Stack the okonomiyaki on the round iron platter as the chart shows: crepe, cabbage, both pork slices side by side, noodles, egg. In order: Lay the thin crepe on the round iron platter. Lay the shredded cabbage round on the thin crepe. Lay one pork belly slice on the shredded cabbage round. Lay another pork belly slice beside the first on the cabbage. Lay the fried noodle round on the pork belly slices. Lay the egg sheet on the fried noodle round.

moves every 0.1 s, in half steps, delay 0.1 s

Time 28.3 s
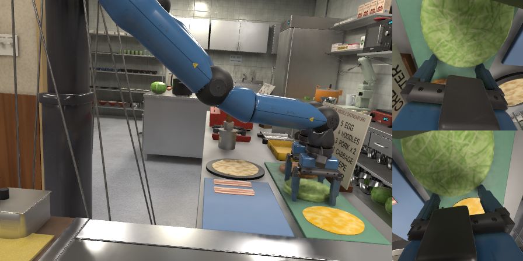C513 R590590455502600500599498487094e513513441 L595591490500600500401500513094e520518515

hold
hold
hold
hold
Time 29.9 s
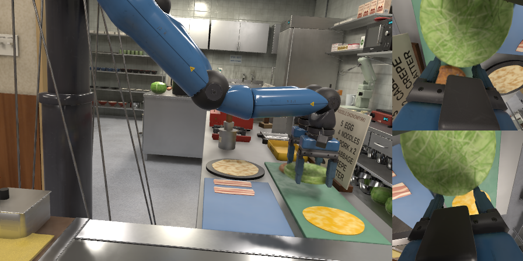C513 R589576458501600500599499487070e510516442 L593576493500600500401500513074e517522518

R483496539 L482498524
R495496519 L493498503496500500500
L499498492496500500496
hold
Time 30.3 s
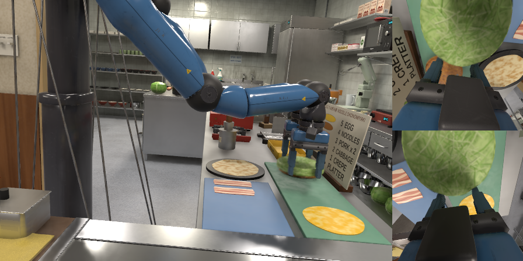C513 R585575465500600500599500486067e507518445 L590575500500600499401500513067e513525521

hold
hold
hold
B496500503
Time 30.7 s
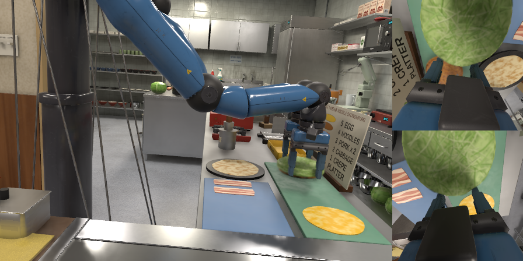C513 R585575465500600500599500486067e507518444 L590575500500600499401500513066e513525521

B484500512
B469500523
B456500532
B448499538
